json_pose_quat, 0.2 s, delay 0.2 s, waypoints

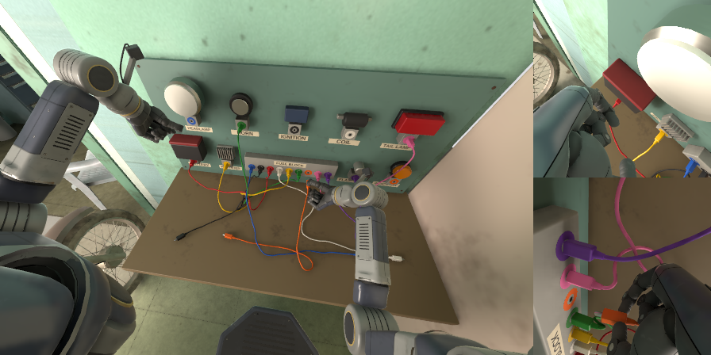R 560 -65 99, 51 85 -14, 4 -18 -98, 2, tips 18 34 107, 20 57 109, 6 45 61, -11 44 55, -22 43 50. L 534 333 309, 23 -63 -74, -43 -75 50, 25, tips 16 -19 106, 17 -75 108, 6 -44 74, -10 -40 66, -21 -40 59. Base. Camera 110 13 655, 64 9 -76, 15 -99 0
{"right": {"position": [0.560, -0.065, 0.099], "rotation": [0.621, -0.737, 0.155, -0.216], "gripper": 0.002, "thumb": [0.018, 0.034, 0.107], "index": [0.020, 0.057, 0.109], "middle": [0.006, 0.045, 0.061], "ring": [-0.011, 0.044, 0.055], "little": [-0.022, 0.043, 0.050]}, "left": {"position": [0.534, 0.333, 0.309], "rotation": [0.310, 0.917, -0.171, 0.185], "gripper": 0.025, "thumb": [0.016, -0.019, 0.106], "index": [0.017, -0.075, 0.108], "middle": [0.006, -0.044, 0.074], "ring": [-0.010, -0.040, 0.066], "little": [-0.021, -0.040, 0.059]}, "base": [0.000, 0.000, 0.000]}

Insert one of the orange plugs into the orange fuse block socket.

{"right": {"position": [0.563, -0.066, 0.098], "rotation": [0.621, -0.738, 0.153, -0.216], "gripper": 0.001, "thumb": [0.019, 0.049, 0.099], "index": [0.021, 0.042, 0.099], "middle": [0.006, 0.045, 0.062], "little": [-0.022, 0.042, 0.051]}, "left": {"rotation": [0.313, 0.917, -0.165, 0.185], "index": [0.016, -0.075, 0.108], "middle": [0.006, -0.044, 0.073], "ring": [-0.010, -0.040, 0.065]}}
